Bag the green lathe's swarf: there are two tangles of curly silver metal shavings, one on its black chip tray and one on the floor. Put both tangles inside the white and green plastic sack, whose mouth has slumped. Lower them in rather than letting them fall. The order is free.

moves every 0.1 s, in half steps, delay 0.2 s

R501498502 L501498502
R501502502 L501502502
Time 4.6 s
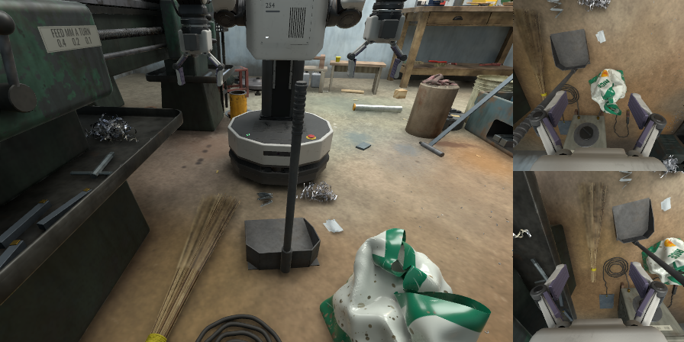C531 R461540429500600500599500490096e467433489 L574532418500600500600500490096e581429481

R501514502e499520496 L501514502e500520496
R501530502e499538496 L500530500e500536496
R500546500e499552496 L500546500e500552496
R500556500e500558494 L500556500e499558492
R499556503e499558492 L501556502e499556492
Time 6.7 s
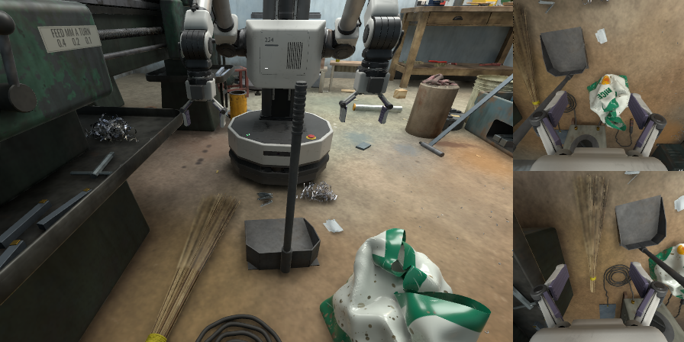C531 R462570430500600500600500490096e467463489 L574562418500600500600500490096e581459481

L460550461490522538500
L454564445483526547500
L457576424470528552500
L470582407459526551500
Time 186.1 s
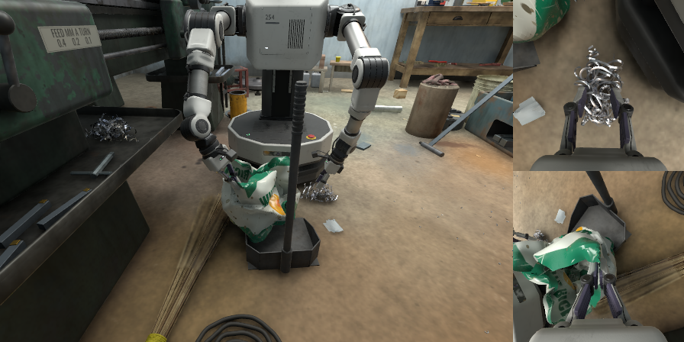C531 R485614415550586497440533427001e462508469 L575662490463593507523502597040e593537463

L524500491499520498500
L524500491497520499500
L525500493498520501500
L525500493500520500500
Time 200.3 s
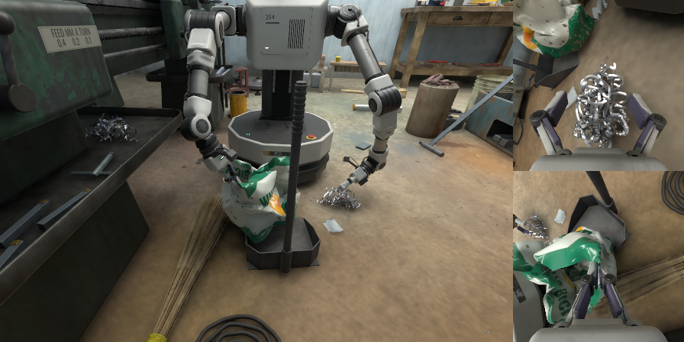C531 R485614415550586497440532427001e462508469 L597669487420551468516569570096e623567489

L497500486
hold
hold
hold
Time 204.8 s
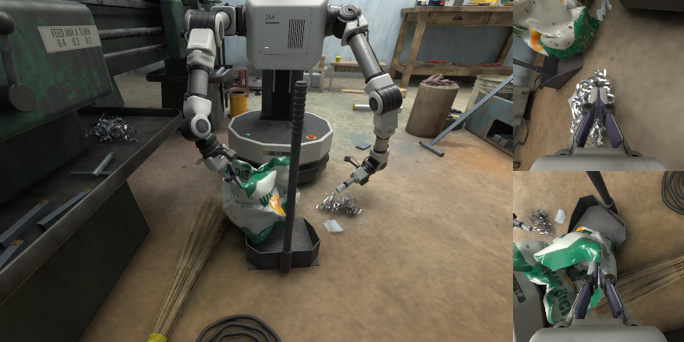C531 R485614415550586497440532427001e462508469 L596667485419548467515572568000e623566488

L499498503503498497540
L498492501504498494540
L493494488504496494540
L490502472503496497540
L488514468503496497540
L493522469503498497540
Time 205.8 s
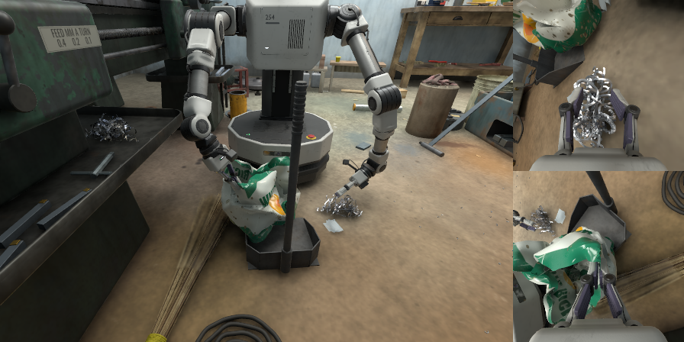C531 R485614415550586497440532427001e462508469 L594671477421552467515569571083e620567487

hold
hold
hold
hold
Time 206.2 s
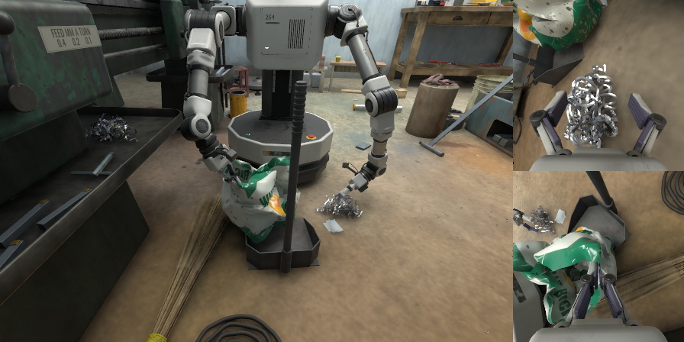C531 R485614415550586497440532427001e462508469 L594672477421552467515568571096e619567488

L500500500
L501504502
L501508502498500501500
L501510502
L500512500
L500498500
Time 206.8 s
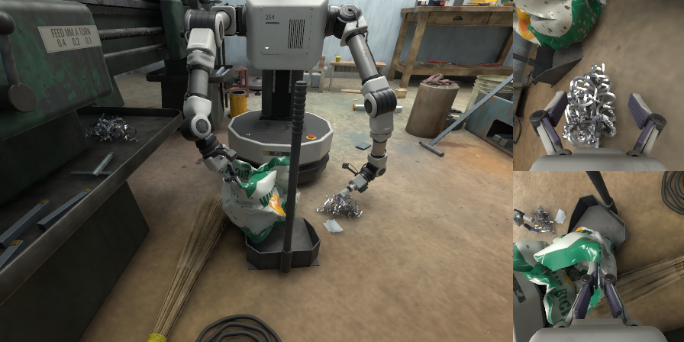C531 R485614415550586497440532427001e462508469 L594673477421551466515569571096e619569490

hold
hold
hold
hold
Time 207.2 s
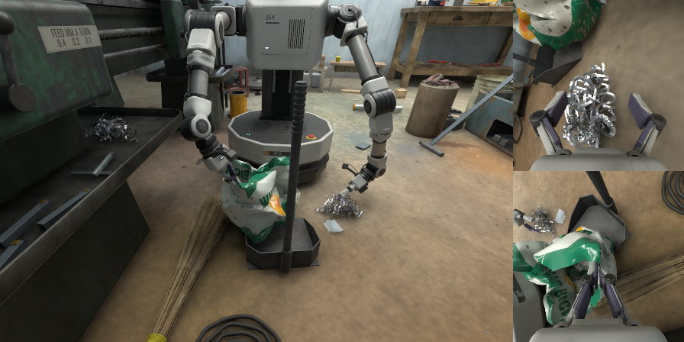C531 R485614415550586497440532427001e462508469 L594673477421551466515569571096e619569490

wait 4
L497498491
L495496481
L492496473
L492498473500500500500
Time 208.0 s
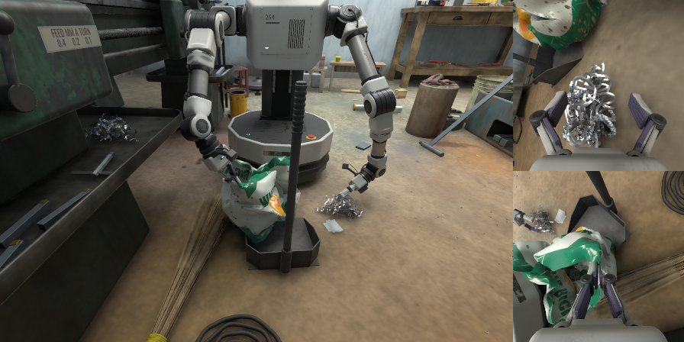C531 R485614415550586497440532427001e462508469 L594673475421551466515569570096e619568489

L495502481
hold
hold
hold
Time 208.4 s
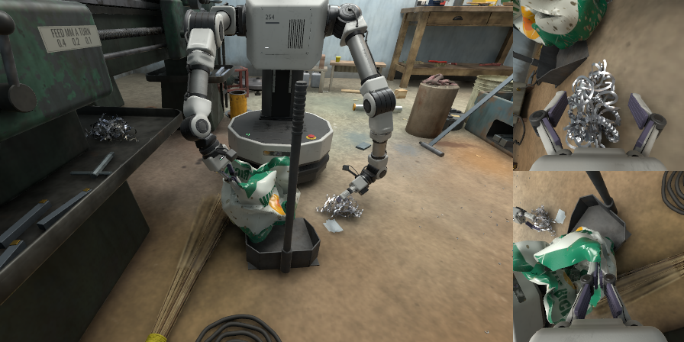C531 R485614415550586497440532427001e462508469 L593672472421550466515571569096e618568489

hold
hold
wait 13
L500504500504500499478
L499502498
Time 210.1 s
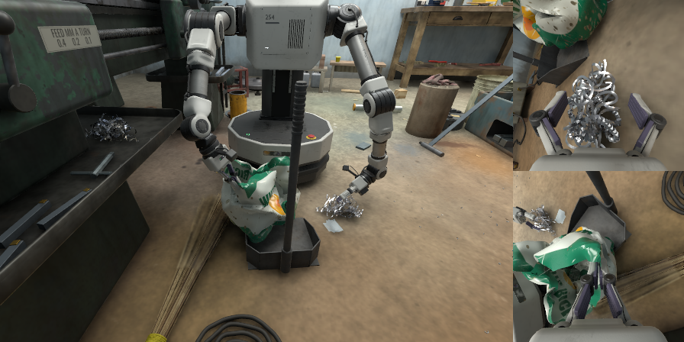C531 R485614415550586497440532427001e462508469 L593672472421550465515571569096e618568489

L499502496
L495506498
L493510498508500499500
hold
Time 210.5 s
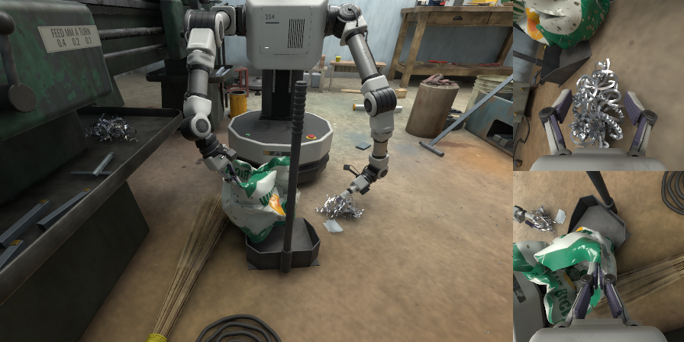C531 R485614415550586497440532427001e462508469 L593671471421549464514572568084e618568488

hold
L493512498508500497500
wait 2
L494512500
hold
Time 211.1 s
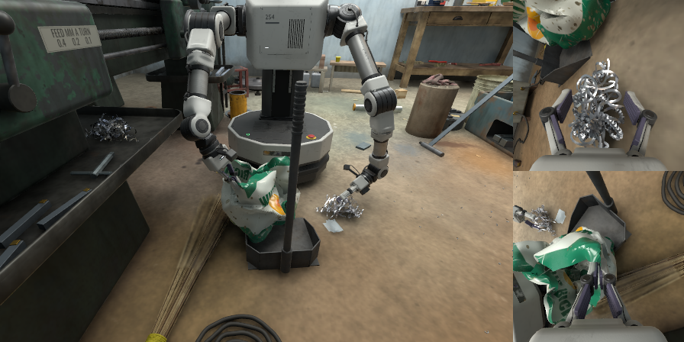C531 R485614415550586497440532427001e462508469 L593670470421549464514572568083e618567488

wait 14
L494506500
L494500500
L496494500
L496490500
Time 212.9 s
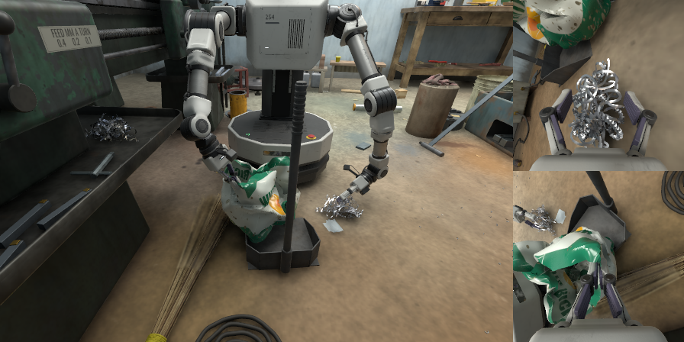C531 R485614415550586497440532427001e462508469 L593670470421550465514571569083e618566487

L496484500
L499480503
L500474504
L500478506
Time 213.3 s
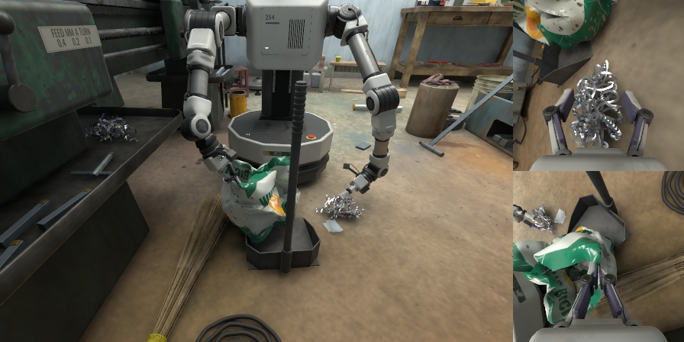C531 R485614415550586497440532427001e462508469 L592668470421551466515569570074e619563484

hold
L501494502
hold
L500498500
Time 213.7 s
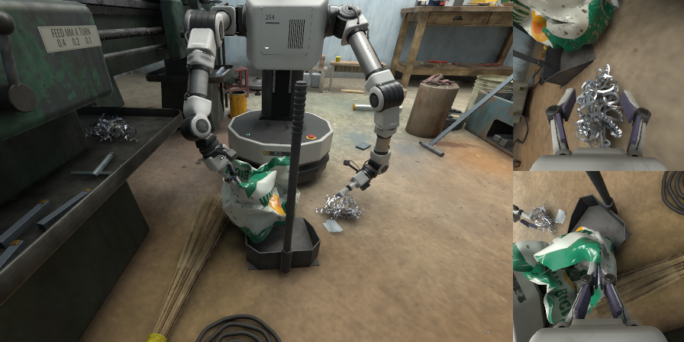C531 R485614415550586497440532427001e462508469 L592665471421551466515569571074e620560482

L500498500
hold
hold
hold
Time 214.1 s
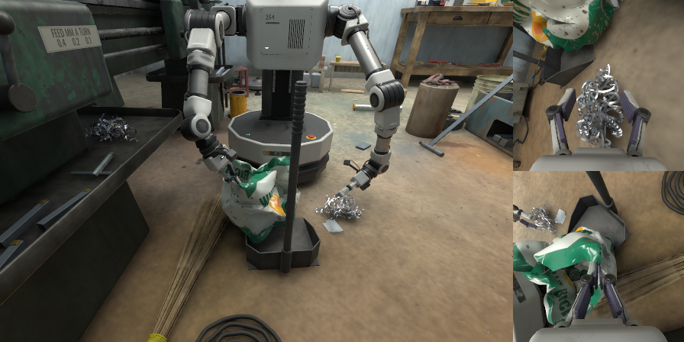C531 R485614415550586497440532427001e462508469 L592665471421551466515569571074e620560482

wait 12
L502500510500500500522
L503502520
L506502528
L505498526502500499500
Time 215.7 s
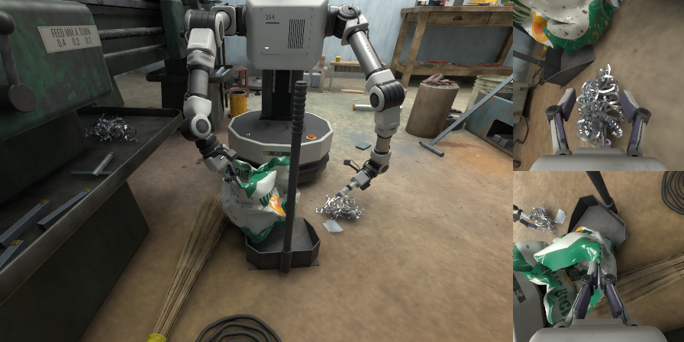C531 R485614415550586497440532427001e462508469 L593665472421551466515569571079e620561482

L503486520506500498500
L500474513510500498500
L501466502514500497500
L499466492515502499500
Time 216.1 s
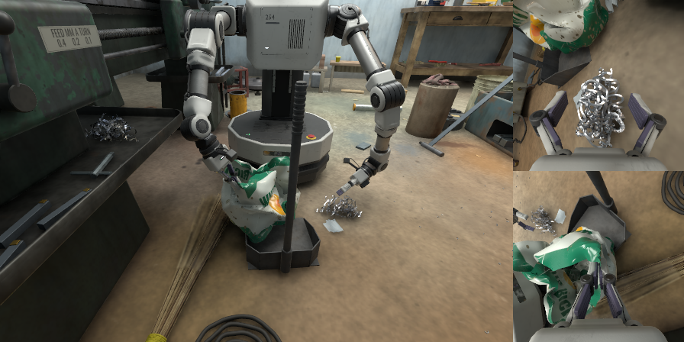C531 R485614415550586497440532427001e462508469 L593664476422553467515568572096e622558481

L496476478510502498500
L495490470
L496498478
L498500490
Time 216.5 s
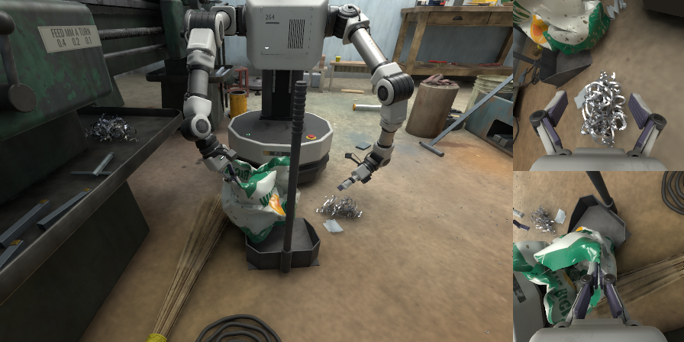C531 R485614415550586497440532427001e462508469 L593659474422556472516561577096e623552476

L499498498
hold
hold
hold
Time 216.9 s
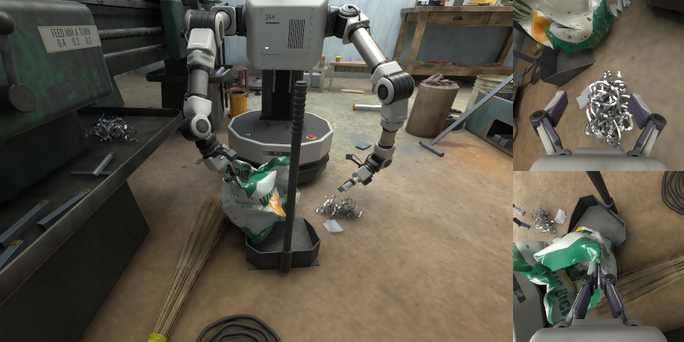C531 R485614415550586497440532427001e462508469 L593659472422556472516561577096e622552476

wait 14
L501514504500498500500
L502528506
L501540508502496499500
L501538502502496499500
L500534494
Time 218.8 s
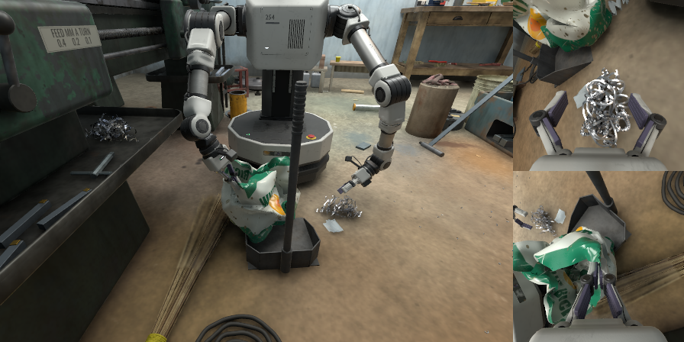C531 R485614415550586497440532427001e462508469 L593664473422556471515561578096e621556479

L497528486
L498524484
L496522484
hold
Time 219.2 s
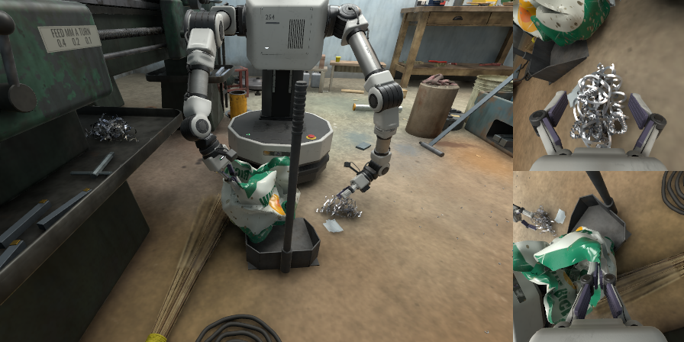C531 R485614415550586497440532427001e462508469 L593670471422556471514561578096e619562483

L499504496
hold
hold
hold
hold
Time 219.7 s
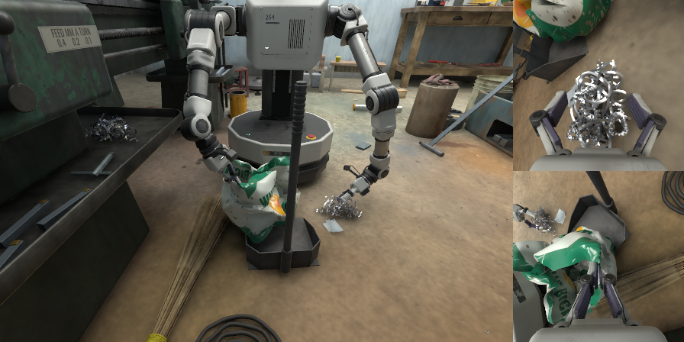C531 R485614415550586497440532427001e462508469 L593672469423556471514561578096e618564485

hold
L499500498
L499504496
L498506494
L497508492
L499508492
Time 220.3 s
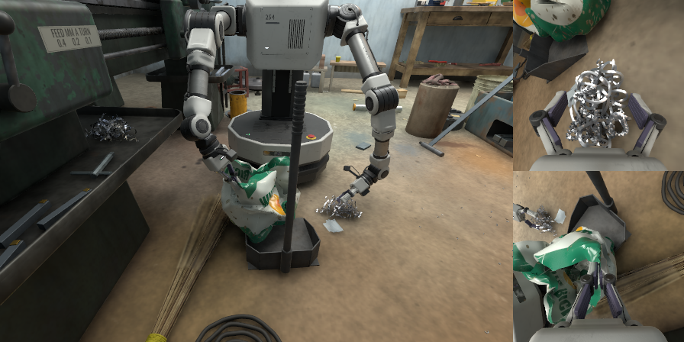C531 R485614415550586497440532427001e462508469 L592673469423556471514561578096e617565485

L500510494
L500506496
hold
L500498500
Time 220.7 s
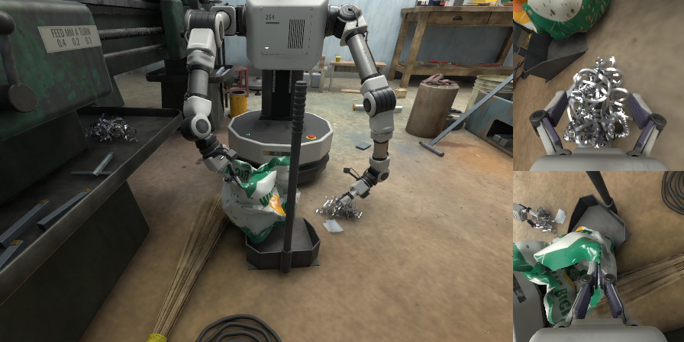C531 R485614415550586497440532427001e462508469 L592674467423556471515561578096e617567487

hold
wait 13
L501496502502500499480
L501494502
hold
